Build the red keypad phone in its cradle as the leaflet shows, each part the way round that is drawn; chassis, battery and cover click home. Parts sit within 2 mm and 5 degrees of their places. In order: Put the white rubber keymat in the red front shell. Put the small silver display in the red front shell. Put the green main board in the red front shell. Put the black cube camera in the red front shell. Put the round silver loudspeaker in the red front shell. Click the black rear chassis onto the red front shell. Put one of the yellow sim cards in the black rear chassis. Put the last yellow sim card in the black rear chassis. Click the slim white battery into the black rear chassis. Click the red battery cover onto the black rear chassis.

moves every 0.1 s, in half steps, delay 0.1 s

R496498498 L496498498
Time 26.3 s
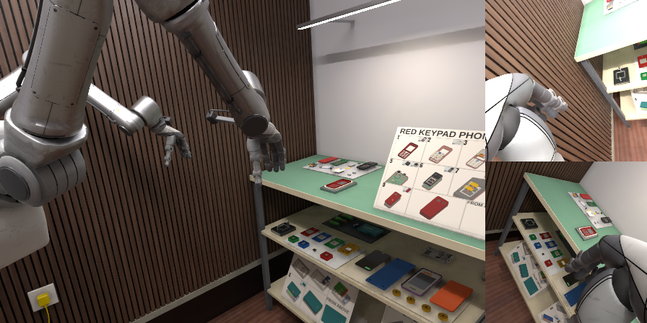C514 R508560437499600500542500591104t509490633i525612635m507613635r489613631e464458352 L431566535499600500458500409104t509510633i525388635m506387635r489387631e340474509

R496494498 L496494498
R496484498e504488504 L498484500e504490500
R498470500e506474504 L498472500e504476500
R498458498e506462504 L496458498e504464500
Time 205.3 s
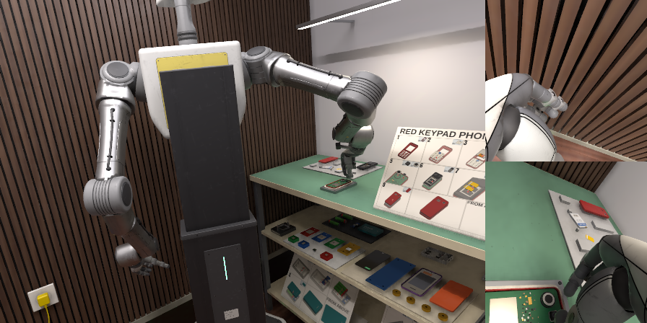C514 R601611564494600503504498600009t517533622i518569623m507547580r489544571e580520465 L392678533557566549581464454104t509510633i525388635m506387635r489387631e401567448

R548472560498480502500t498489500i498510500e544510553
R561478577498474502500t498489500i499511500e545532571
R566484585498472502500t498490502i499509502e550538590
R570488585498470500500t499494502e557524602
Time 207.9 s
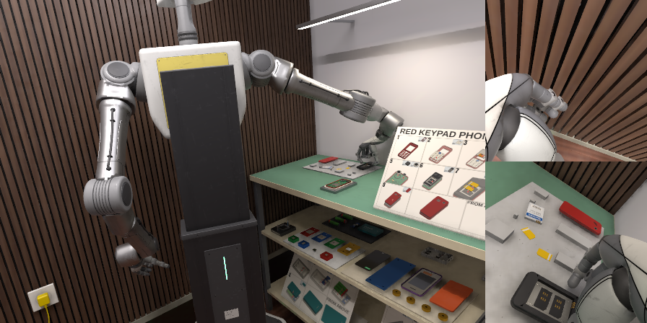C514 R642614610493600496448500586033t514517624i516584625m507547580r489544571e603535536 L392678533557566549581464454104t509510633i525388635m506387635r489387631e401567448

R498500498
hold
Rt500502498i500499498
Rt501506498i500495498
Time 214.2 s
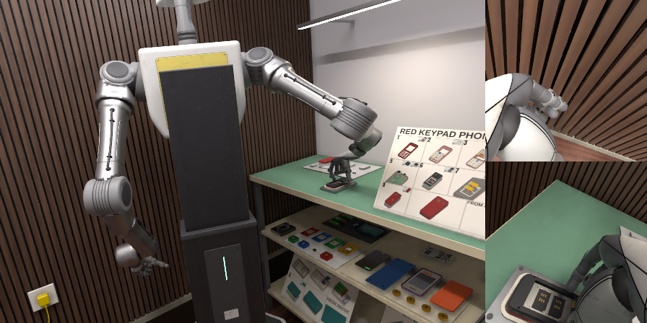C514 R591614560482598491449499586025t515521622i517576624m507549568r489547560e577537473 L392678533557566549581464454104t509510633i525388635m506387635r489387631e401567448

hold
Rt499496501i499504500
Ri499504500
Rt499495502
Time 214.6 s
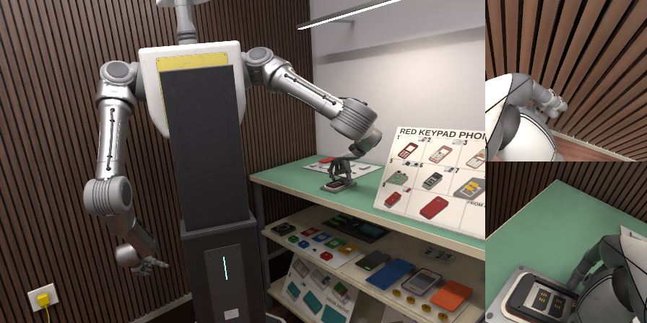C514 R591615560482598491449499586029t514519622i517579624m507549568r489547560e577537473 L392678533557566549581464454104t509510633i525388635m506387635r489387631e401567448

Rt500499500i500502500m500499504r500498504
Rt500502499m500499506r500499505
Rt501503499m500500506r500499506
Rm500500507r500499506
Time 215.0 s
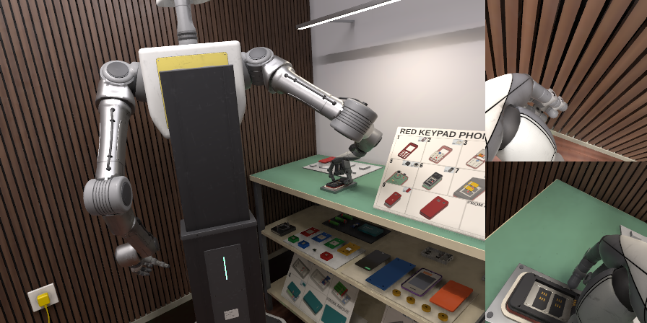C514 R591615560482598491449499586031t514518623i517582624m507548573r489546564e577537473 L392678533557566549581464454104t509510633i525388635m506387635r489387631e401567448

Rm500500506r500499505
R498496502m500499505r500498504
R498486502r500499503
R498474500
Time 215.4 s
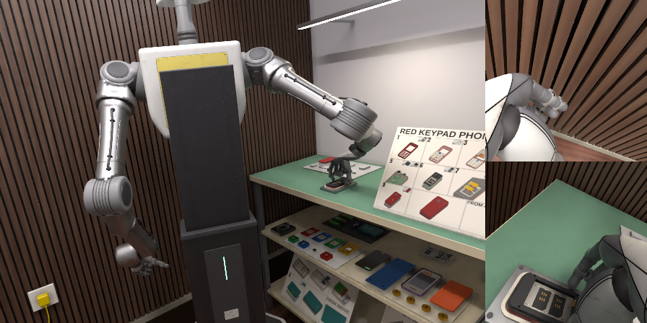C514 R591614560482598491449499586030t514519623i517582624m507547580r489544570e577537473 L392678533557566549581464454104t509510633i525388635m506387635r489387631e401567448

R498478500
hold
hold
hold
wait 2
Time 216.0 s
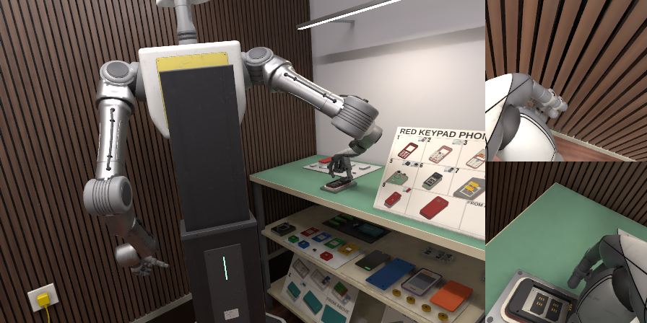C514 R591611560482598491449499586029t514519623i517582624m507547580r489544571e577535472 L392678533557566549581464454104t509510633i525388635m506387635r489387631e401567448

R498500504
hold
hold
hold
R506486525498504500500t500503500i500497500
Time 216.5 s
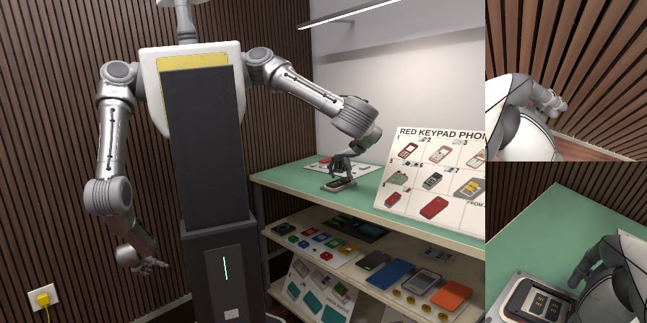C514 R591612560482598491449499586029t514519623i517582624m507547580r489544571e578536472 L392678533557566549581464454104t509510633i525388635m506387635r489387631e401567448

R514474553500510500500t501506500i500494500
R520474582500514502500t502509500i501491500
R523484596500516502500t502509500i501495500
R527492604500518502500t501504500i501495500
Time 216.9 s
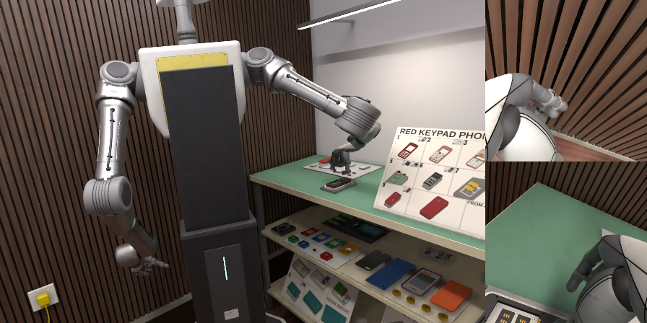C514 R595608572480598492456499590019t516526623i517575624m507547580r489544571e582537478 L392678533557566549581464454104t509510633i525388635m506387635r489387631e401567448

R530496606502520500500t501504500i501495500
R532498607502520498500t500503499i500496499
R532502607502518498500t501512497i502489496m500500497r500500497
R533504605502518500500t500501500i500499500m499500500r500499500
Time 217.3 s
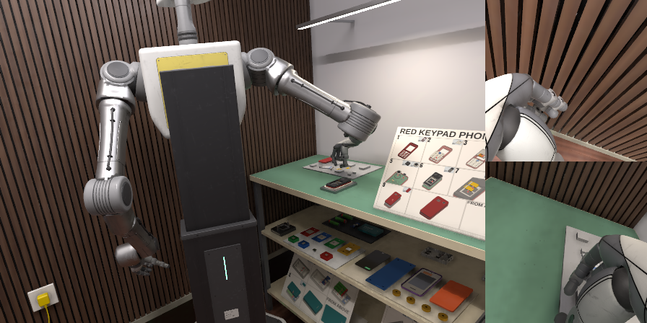C514 R602607594478597495468498595011t516531622i518570623m507547580r489544571e589542494 L392678533557566549581464454104t509510633i525388635m506387635r489387631e401567448

R533508603502520500500r500500501
R529516596502518498500m500500502
R524524588502516498500
R516528559502512498500
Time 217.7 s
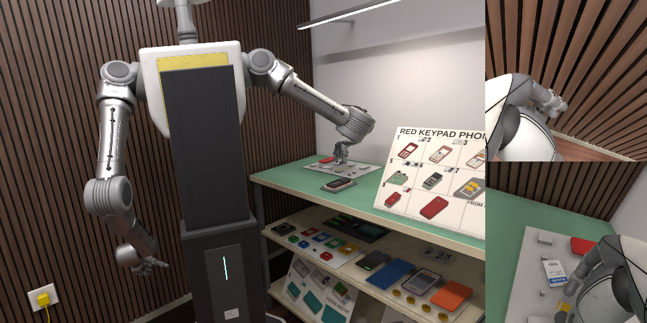C514 R609610615477597498480497598010t517532622i518569624m507547580r489543572e592547512 L392678533557566549581464454104t509510633i525388635m506387635r489387631e401567448

R506530528
R500520506
R498508500
hold
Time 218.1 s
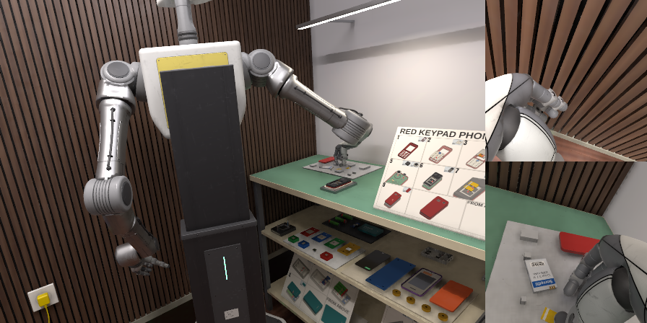C514 R611615621477597500484497599010t517532622i518569624m507547580r489544572e591551520 L392678533557566549581464454104t509510633i525388635m506387635r489387631e401567448

R498498500
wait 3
R498498498
hold
hold
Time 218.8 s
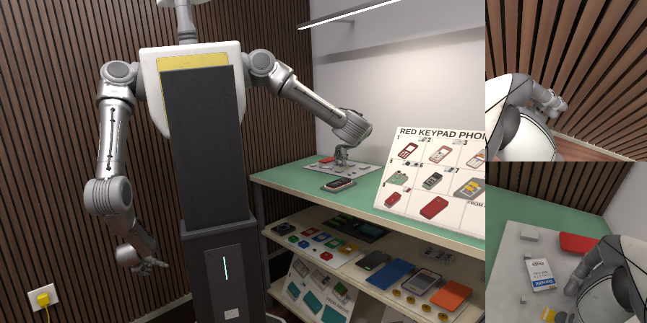C514 R611615621477597500484496599010t517532622i518569624m507547580r489544572e591551520 L392678533557566549581464454104t509510633i525388635m506387635r489387631e401567448

hold
R499504492500504500500
R497510486500506500500
R497514486
R497512490500504500500
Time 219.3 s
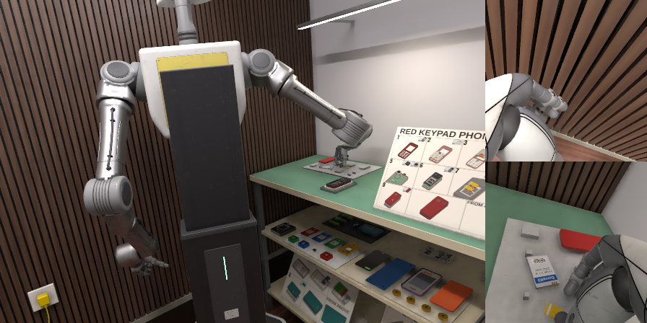C514 R610616620477597500486497599010t517532622i518569624m507547580r489544572e591551518 L392678533557566549581464454104t509510633i525388635m506387635r489387631e401567448

R496512494
R496510498
hold
hold
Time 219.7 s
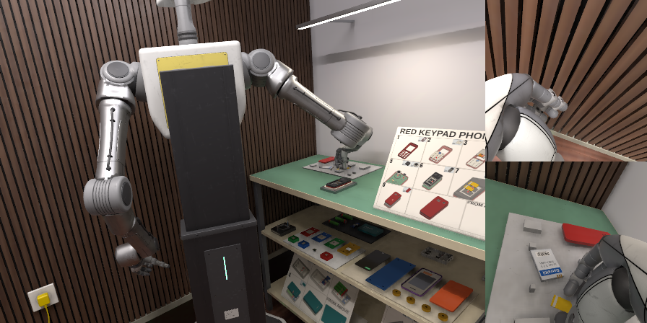C514 R610619618477597501488496599010t517532622i518569624m507547580r489544572e589552517 L392678533557566549581464454104t509510633i525388635m506387635r489387631e401567448

Rt500501500i500498500
Rt500504500i500495500
hold
Ri500495500
Rt501504500i501495500
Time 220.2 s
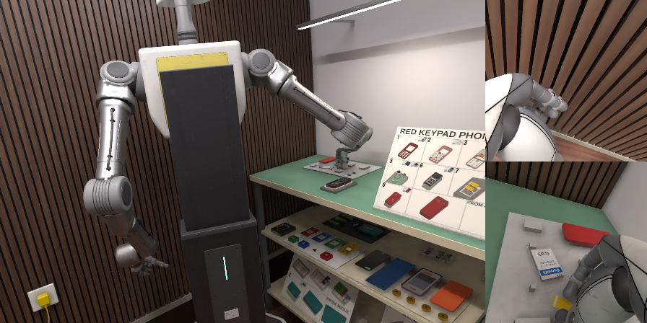C514 R610619618477597501488497599005t517535622i518565623m507547580r489544572e589552517 L392678533557566549581464454104t509510633i525388635m506387635r489387631e401567448

hold
Rt501504500i501496500
Rt500500501i500499500
Rt500503499i500497498m500500499r500500498
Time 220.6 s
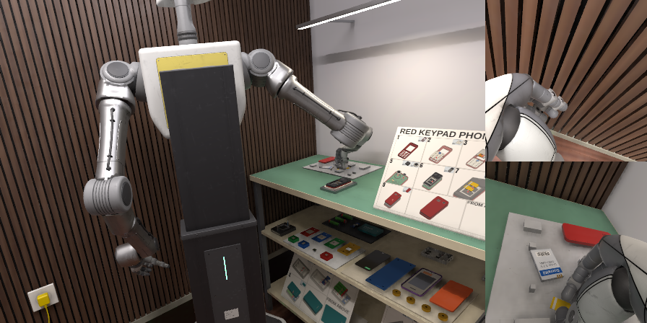C514 R610619619477597501488496599001t517537622i519562624m507547580r489544572e589553517 L392678533557566549581464454104t509510633i525388635m506387635r489387631e401567448

Rt500505498i500494497m500500496r500500497
R498494500t500504499i500496498r500500497
R498486498t500504499m500500496r500500497
R498480498t500502500i500498500m500500497r500500497
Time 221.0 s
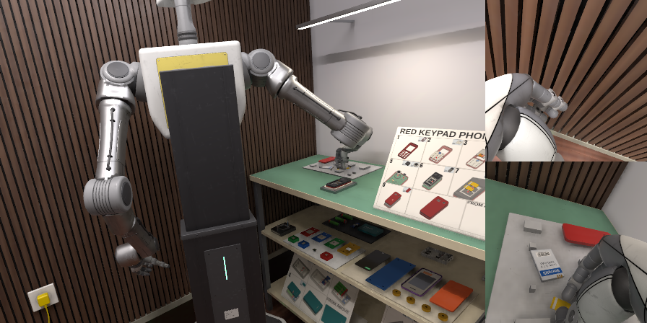C514 R610618618477597501488497599001t517537622i519562624m507547577r489544569e589552517 L392678533557566549581464454104t509510633i525388635m506387635r489387631e401567448

R498480498
R498486500i500498499r500501499
hold
hold
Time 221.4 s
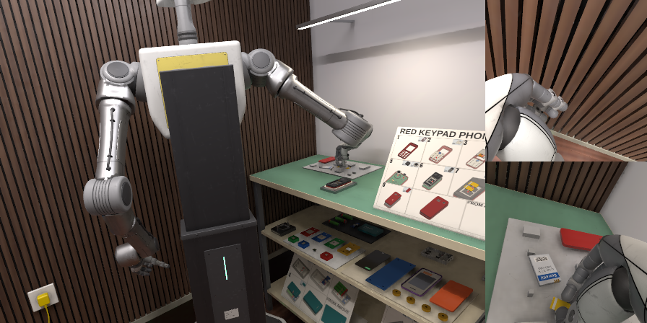C514 R610615618477597501488497599001t517537623i519562624m507547574r489544566e590551516 L392678533557566549581464454104t509510633i525388635m506387635r489387631e401567448

Rm500500501r500500501
R496498498500500498500
R489490481500508494500
R481482463503520492500
